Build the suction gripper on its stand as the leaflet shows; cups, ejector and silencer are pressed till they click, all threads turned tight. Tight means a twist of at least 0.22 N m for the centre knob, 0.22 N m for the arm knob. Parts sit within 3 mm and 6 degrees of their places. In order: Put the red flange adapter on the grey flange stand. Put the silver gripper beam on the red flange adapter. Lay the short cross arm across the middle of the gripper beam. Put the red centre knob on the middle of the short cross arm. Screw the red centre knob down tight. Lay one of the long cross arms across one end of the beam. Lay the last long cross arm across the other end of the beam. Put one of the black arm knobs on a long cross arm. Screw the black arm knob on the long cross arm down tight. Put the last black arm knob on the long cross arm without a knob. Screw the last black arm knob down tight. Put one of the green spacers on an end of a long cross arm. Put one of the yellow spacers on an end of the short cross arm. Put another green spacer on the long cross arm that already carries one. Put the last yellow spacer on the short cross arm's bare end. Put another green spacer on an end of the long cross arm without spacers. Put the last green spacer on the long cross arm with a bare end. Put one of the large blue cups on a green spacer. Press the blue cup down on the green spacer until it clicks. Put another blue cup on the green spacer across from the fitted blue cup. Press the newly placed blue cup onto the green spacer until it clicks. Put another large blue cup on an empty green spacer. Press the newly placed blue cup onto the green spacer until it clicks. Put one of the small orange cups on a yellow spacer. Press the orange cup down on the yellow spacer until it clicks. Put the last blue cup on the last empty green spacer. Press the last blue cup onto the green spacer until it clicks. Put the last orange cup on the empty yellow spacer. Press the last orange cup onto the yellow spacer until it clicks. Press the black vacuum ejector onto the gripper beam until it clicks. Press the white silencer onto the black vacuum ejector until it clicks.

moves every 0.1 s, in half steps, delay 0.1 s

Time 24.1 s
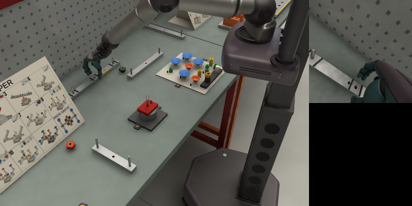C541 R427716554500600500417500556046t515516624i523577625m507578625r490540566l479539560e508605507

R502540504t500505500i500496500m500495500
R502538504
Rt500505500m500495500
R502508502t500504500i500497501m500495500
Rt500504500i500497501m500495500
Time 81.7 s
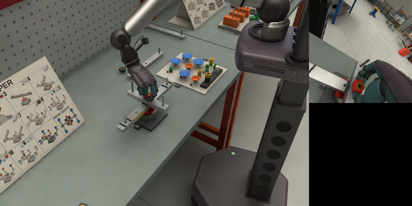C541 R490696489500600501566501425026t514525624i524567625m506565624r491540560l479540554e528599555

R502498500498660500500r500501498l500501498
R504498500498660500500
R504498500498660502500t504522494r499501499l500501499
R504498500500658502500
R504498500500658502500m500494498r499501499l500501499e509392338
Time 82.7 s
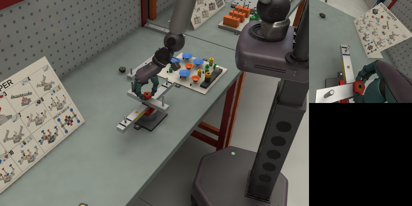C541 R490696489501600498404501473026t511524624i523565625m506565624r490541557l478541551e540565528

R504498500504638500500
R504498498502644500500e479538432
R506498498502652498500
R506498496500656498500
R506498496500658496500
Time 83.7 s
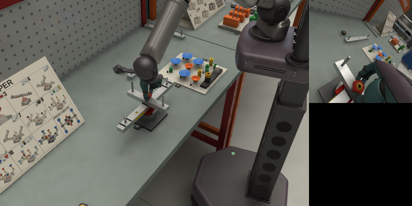C541 R491696490499600500527500596026t514525624i524566625m506565625r490543556l478541551e530582507

Rt499497500i500501500m500502500
Rt500495500i500503500m500503500
Rt501493500i500508500m500508500r500499502l500499501
Rt501496500i500508500m500509500r500498504l501497503
Rt501499500i500505500m501506500r500499503l500498505
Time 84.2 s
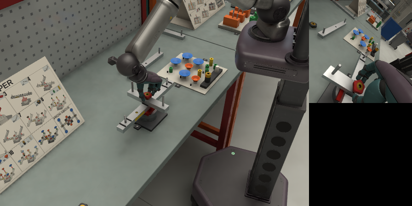C541 R490696490500600500561500579033t513520624i524569626m506568625r490543556l478541551e527587509

Rr500499506
R504498500500476500500t501501500l500500502
R504498502500430500500r500499505l501500502
R504498500500388500500r500500502
R502498500500362502500r500500502l501500502
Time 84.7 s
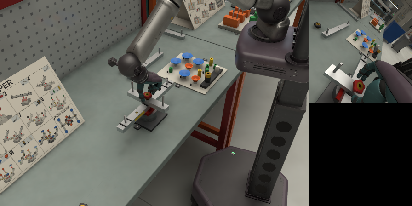C541 R490696490500600500551500586042t515518624i524575626m507575625r490540564l478539556e528586509

R502498500500352502500l500500502
R502498500500348500500
R502498500500346500500
R502498500502344500500l500500501e542434523
R504498498500346500500
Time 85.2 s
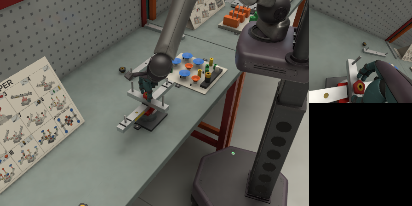C541 R490696490500600500468500595042t515518624i524575626m507575625r490540566l478539559e534573509

R508498499500352500500
R510500499500356498500e518470580
R512500501500358498500t500501500e505490619
R510500501498358500500e496508650
R508498501498354500500e497528672
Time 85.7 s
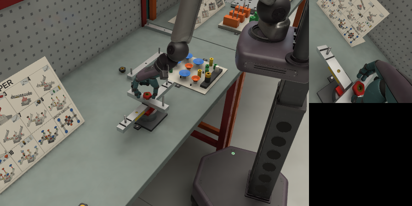C541 R489696489500600501401500513042t515518624i524575626m507575625r490540566l478539560e540565520

R508498501498350500500
R506498502498348502500
R503496508498348502500
R501496512498348502500e491606636
R499496514498348502500e479612593
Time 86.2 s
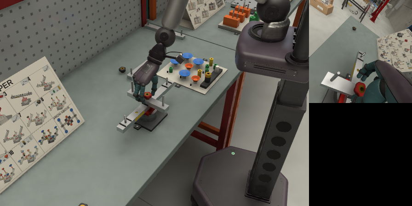C541 R491696488501600500429501430041t515519624i524575626m507575625r490540566l478539560e539574552

R497498510498346502500e463610543
R499498508498346500500
R500498506498346500500
R500498506498346498500
R502498504500346498500
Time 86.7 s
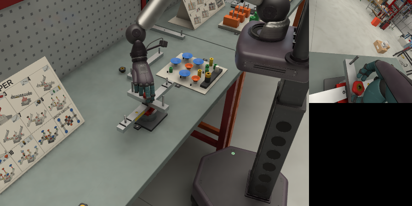C541 R491696489499600501535501406041t515519624i524575626m507575625r490540566l478539560e532593561

R502498504500358498500
R502496502500398498500
R502496502500442496500
R502498502
hold
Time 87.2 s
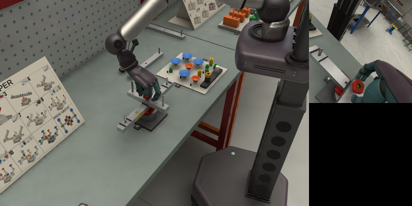C541 R490696489499600499593500463041t515519624i524575626m507575625r490540566l478539560e524602546

R502498500502498500500
R502498500
R502498500500496500500
R502498502500484500500
R502498502500474500500t500504500i500494500m500495500
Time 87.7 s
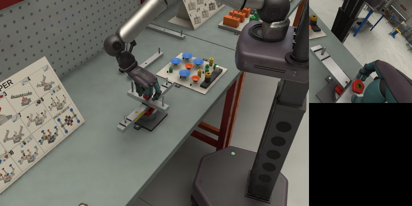C541 R490696489500600500594500467041t515519624i524575626m507575625r490540566l478539560e523603544

R502498500500476502500
Rt500504500i500494500m500495500
Rt500504500i500494500m500495500
R504498502500498500500i500494500m500495500
Rt500504500i500499499m500495500
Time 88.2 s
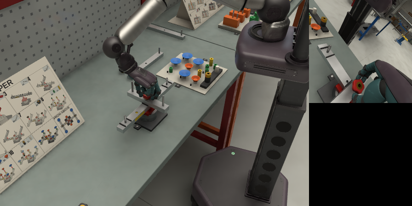C541 R490696489500600500598500478032t515523624i524569626m507570625r490540566l478539560e522603542

Rt500501500i500497499m499500500
Rt501509498i499493498m500497498r500500499l501500499
Rt501516496i499489498m500494497r500500497l501500497
hold
R502498500500510500500m500494498r500500497l501501497
R502498502500552500500r500500497l501501497
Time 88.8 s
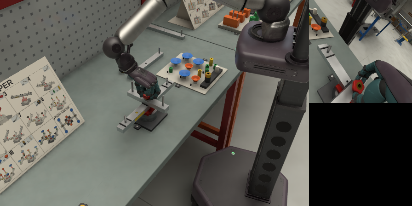C541 R490696489500600500598500479027t515525624i524567626m507566625r490540563l479539557e522603542

R502500502500598500500
R502498502500632500500t502516496i498490497m499493498r500500497l500500498
R502498502500650500500t503518495i498489497m499492498r500500497l500500498
R502498502498656500500t504520494i498488496m499491497l500500498
R502498502498660500500t505521494r500501498l500501498
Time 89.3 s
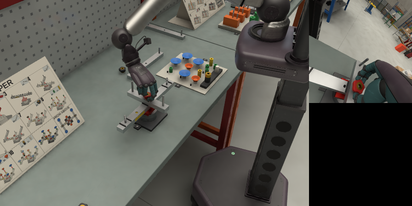C541 R490696489500600501561501421026t514525624i525566626m506566625r490540559l479540553e527599554

R502498502498660502500r500501498
R502498502498660502500t504522494
R504498502498660502500
R504498502498660500500r499501499l500501499
R504500502500660500500
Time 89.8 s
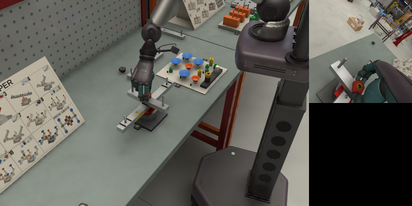C541 R490696489500600501469501405026t514524624i525565625m506565624r490541557l479541552e538582561

R504498502500658502500e504412318
R504498502502654504500
R504498504504648504500t508523494i498490498r500501499e509458314
R504498504504642502500
R504498502504640502500e498504377
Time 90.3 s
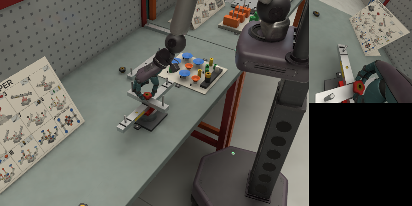C541 R490696490501600498402501480026t512524624i524565625m506565624r490542556l478542551e539565530

R504498500504642500500
R506498500502648498500
R506500498502652498500t507524493m500494498
R506500496502656498500
R506500496500658498500
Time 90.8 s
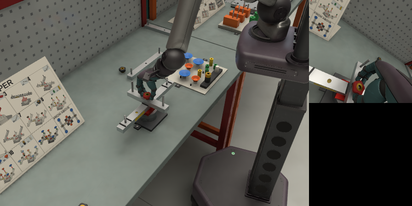C541 R490696490499600499436500577026t513523624i524564626m506564624r490543556l478542551e537569512

R506500496500660498500
R504500496500658498500e452584502
R504500496500658498500
R502500496498632498500t504511498i499494499m500496499
R502498498498588498500t499499500i500499500m500499500
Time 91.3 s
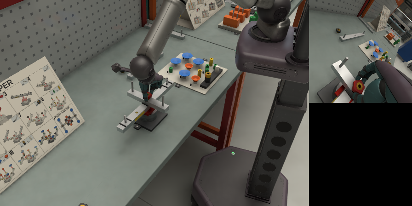C541 R491696490499600500537500593026t514524624i524566626m506565625r490543556l478542551e529583509

Rt499497500i500501500m500502500
Rt500495500i500503500m500504500
R500500498t501493500i500510499m500508500r500499502l500499501
R502500498t501495500i499510499m500508500r500498506l501498505
Rt501499500i500506499m500505500r500499504l500499504
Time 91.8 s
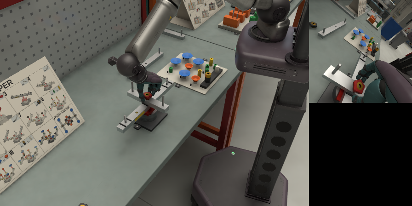C541 R490696490500600500561500579039t514518624i524573626m506572625r490542557l478541551e526588511

Ri500501500r500499503l501498504
R504498502500476500500t501502500i500498500r500499505l500499504
R502498502500430500500l501499504
R502498502500388500500r500500504e526452480
R502498502500362500500
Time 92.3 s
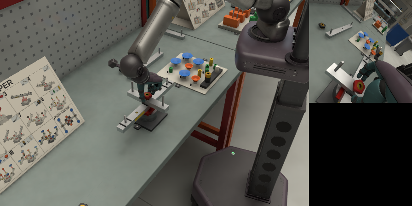C541 R490696490500600500545500589041t515519624i524575625m506575625r490540565l479539558e527587511

R504498500500352500500l500500501
R504496500502348500500
R502496500502346502500
R502496500500346502500
R504498500500346500500
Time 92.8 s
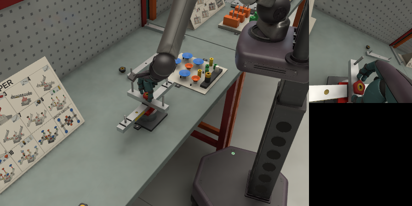C541 R490696490500600500449500586041t515519624i524575625m506575625r490540566l479539559e534574511

R506498498500348500500
R508500499500352500500
R512500501500354498500
R512500501500356498500e504502633
R512500501500354498500e499526666
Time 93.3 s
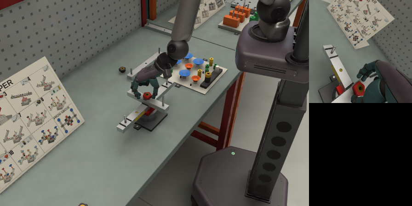C541 R489696489500600500400500502042t515518624i524575625m506575625r490540566l479539559e539565521

R508500503498350500500
R504498506498348502500
R501496508498346502500
R501496512498346502500
R499496514498346502500e479616593
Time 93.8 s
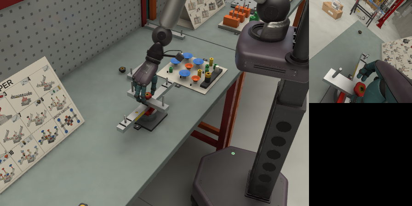C541 R491696488501600500438501422041t515518624i524575625m506575625r490540566l479539559e539574553

R497496514498348502500
R497498510498348500500
R500498506498348500500
R500498504498346498500
R502498504500346498500
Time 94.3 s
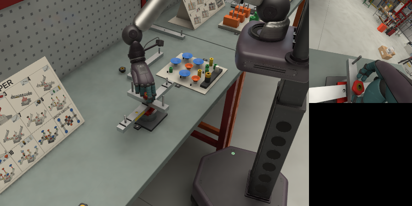C541 R491696489499600501537501407041t515518624i524575625m506575625r490540566l479539559e532594561

R502498502500360498500
R502498502500402498500
hold
hold
hold
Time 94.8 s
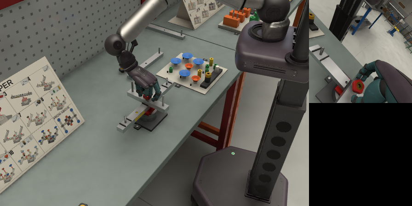C541 R490696489500600500593500464041t515518624i524575625m506575625r490540566l479539559e523603546

hold
hold
R502498502500486500500
R502498502500474500500t500505500i500495500m500495500
R502498500500474500500
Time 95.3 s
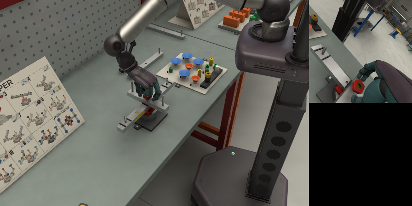C541 R490696489500600500595500469041t515519624i524575625m506575625r490540566l479539559e523604545

R504500500i500495500m500495500
Rt500504500i500495500m500495500
Rt500499500i500495500m500495500
Ri500498500m500495500
Rt500501500m500499500
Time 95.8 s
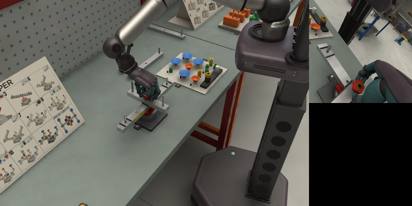C541 R491696489500600500598500478030t515522624i524568626m506567626r490540566l479539559e522604542

Rt501511498i499496499m500497499r500500499l500500499
Rt501518496i499492498m500494497r500500497l501500497
R502498502
R502498502500506500500t501516496i499491498m500493497r500500497l501501497
R502498502500544500500r500500497l501501497
R502498502500586500500t501516496
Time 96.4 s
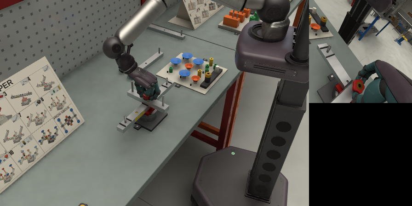C541 R490696489500600500597500478027t515524624i524567625m506566625r490540563l479539556e522604543

R502498500500620500500t502517496m500492497r500500497l500500498
R502498500500636500500t502519495i499490497m500491497r500501497l500500498
R502496500500642500500t503521495i498489497m500490497l500500498
R502496502498644500500t503521494r500501498l500501498
R502496502498646500500r500501498
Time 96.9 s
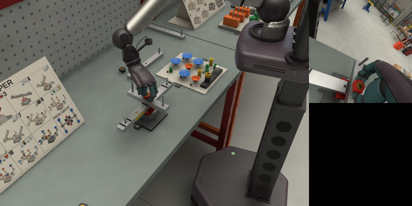C541 R490696489500600501559501419026t514525624i524566625m507566625r490541558l479540553e529598557

R502498502498646500500t504522494
R502498502498646502500
R504498500500646502500m499491496r499501499l500501499
R504498500500646502500
R504498500500644502500
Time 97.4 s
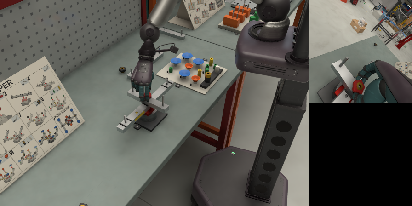C541 R490696489501600500474501403026t514524624i524566625m507565625r490542557l479541551e538581561

R504498502500644502500e506414326
R504496504502644502500
R504496504502642502500t507522494r500501500e511454308
R504496504504636502500t507519495i499492498m500492497
R504496502504602502500t503508498i500497499m500497499
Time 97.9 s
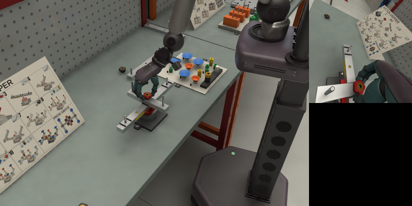C541 R490696490501600499405501467026t512524624i523565625m506566625r490542556l478542551e540565530

R504496500504562500500t499499500i500501500m500501500r500499500
Rt499497500i500503500m500503500
Rt500495500i499504500m500504500
R504498500t502494500i499508500m500508500r500499503l500499503
Rt502497500i500507500m500506500r500499504
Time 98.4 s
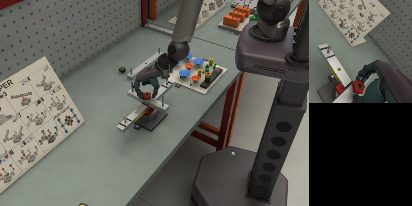C541 R490696490500600500402500521031t512522624i524568625m506568625r490542556l478542551e541564514

Rt502499500i500504500r500499507l501498506
Rt502501500l500499504
Rr500499504l500500502
Rr500500502l500500502
Rr500500502
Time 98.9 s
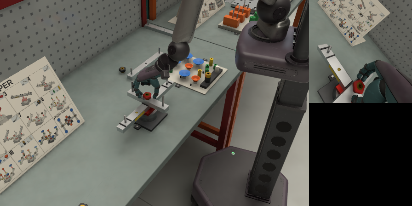C541 R490696490500600500402500522041t515519624i523575625m506574625r490540564l478540556e541564514

Rr500500502
Rl501500501
Rl501500501
hold
R504498502500490502500l500500501
R504500502500478502500
R504500502500468500500
R504500502500464500500
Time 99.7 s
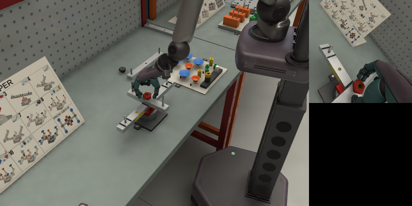C541 R490696490500600500402500519041t515519624i523575625m506574625r490540566l479539559e541564515

R502500502500462500500
R502498502500462500500t500503500i500496500m500497500
R502500502498470500500t500505500i500495500m500496500
R504498502i500495500m500496500
Rt500504500i500495500m500496500
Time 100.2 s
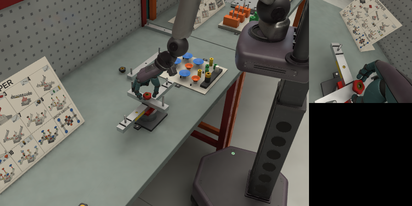C541 R490696490500600501400500493036t515521624i523572625m506572625r490540566l478539559e541564522

Rt500499500i500495500m500496500
R502498502i500495500m500496500
Ri500500499m500496500
Rt501511498i500494498m500496498r500500499
Rt502526493i499487496m500490496r500500497l500500498
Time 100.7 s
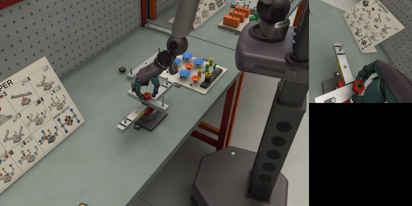C541 R490696490500600500401500490031t515522624i524568625m506567625r490540566l478539559e540564524

Rt503532489i498483495m500486494l501500497
Rt502526492i498486496m500488495r500500497
R502498500500514500500t503526492i497485496r500500497l501501498
R502498500500534500500r500500497l501500498e503498460
R502498500502550500500r500500497l500500498
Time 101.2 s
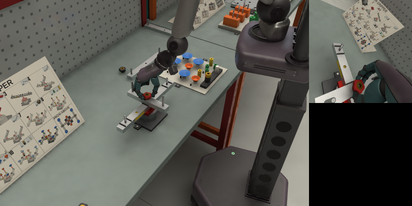C541 R490696490500600500400500491026t514525624i524567625m506566624r490540562l479540556e540564523

R504498502502558500500t505528490i498484495m499487495r500500497l500500498
R504498502502562500500t506532488i498483494m499485494l500500498
R504498504500562500500t508535486i497482493m499483493r500501497l500501498
R504498504500564500500t509537485i496481493l500501498
R504498504500564500500
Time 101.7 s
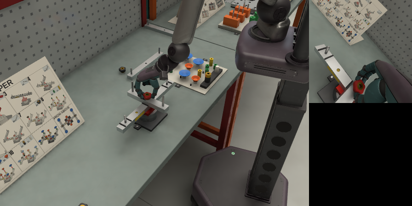C541 R490696490500600499405500531025t511526624i525565625m505566624r490540558l479540553e541564512

R504498504502564500500r500501499l500501499
R504498504502564500500
R506498504502564500500t511537484r499502499l500501499
R506498504500562500500
R506498504500548500500
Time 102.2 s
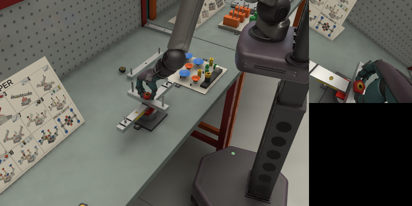C541 R490696490500600500427500568024t511526624i524565625m505566625r490542556l478542551e540567507

Rt513537485
hold
hold
Rt514537484i496480493
hold
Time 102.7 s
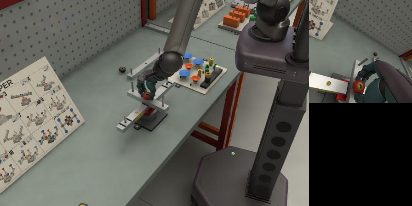C541 R490696490500600500438500579024t510526624i525565625m505566625r490543556l478542551e539569506

R504498504500504500500
R504498504500518500500t515537484i496480492
R504498504500532500500
R504498504500534498500
hold
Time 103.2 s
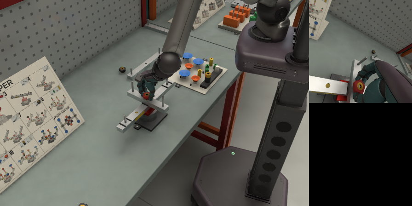C541 R490696490500600500446500584024t513526624i524565625m505566625r490543556l478542551e538570505

hold
R506498504
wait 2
Rt509524492i497488496m500490496
Rt502504499i499498499m500498499
Rt500498500i500502500m500502500
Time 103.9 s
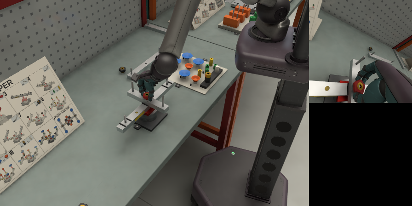C541 R490696490500600499452501588025t513525624i525565625m506566625r490543556l478542551e537571505

Rt500496500i500503500m500503500
Rt501493500i500507500m500508500r500499501l500499501
Rt501492500i499509500r501497503l500500503
Rt501495500i499507500r500498506l500499504
Rt501499500i499503500m501502500r500499504l501498506
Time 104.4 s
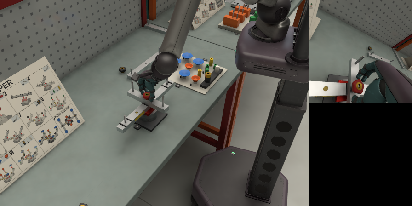C541 R491696490501600500453500588040t514518624i525573625m506573625r490541557l478542552e537571505

Rt501502500r500500503
Ri500499500r500500502l500499502
Rr500500502l500500502
Rr500500502
Rr500500502
Rr500500502
Rr500500502l501499501
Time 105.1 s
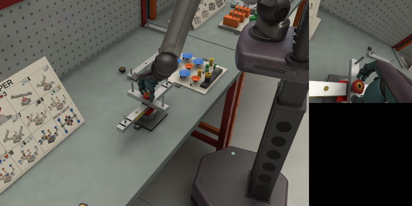C541 R491696490501600500453501588042t515518624i524575625m507575625r490540564l478540559e537571505

R502488502
R502462502
R503442516500498502500
R500442548500494502500
R499458584500488500500t500499500i500501500m500501500
R499482616500484500500
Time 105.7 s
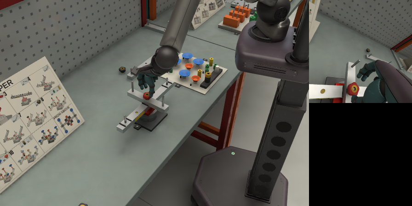C541 R490690492500600500452500588042t515518624i524575625m507575625r490540566l479539560e540566508

R497500636500482500500
R499514644500482500500
R499520646500480500500
R501528646500480500500
R501532646500480500500
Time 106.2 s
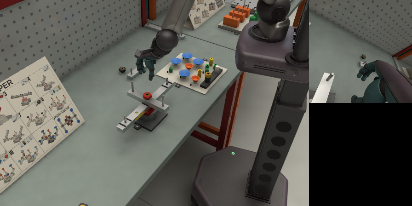C541 R489689514500600500443500582043t515517624i524576625m507576625r490540566l479539560e544561521

R501536644500480500500
R501538644500480500500
R501542643500480500500
R501544643500482500500
R499548640500482500500
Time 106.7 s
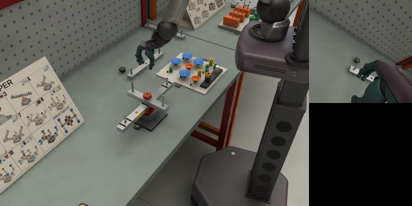C541 R488697546500600500431500572043t515517624i524576625m507576625r490540566l479539560e542563533

R499552640500482502500
R499558638500482502500
R500564628500482502500
R499570610500484502500
R501566584500488502500
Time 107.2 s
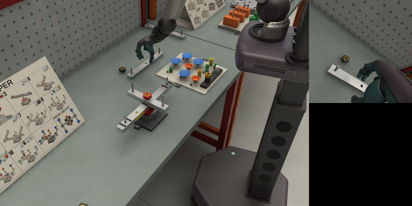C541 R487707573501600500423501563044t515517624i524576625m507576625r490540566l479539560e541573555

R502546552
hold
R501508508
hold
hold
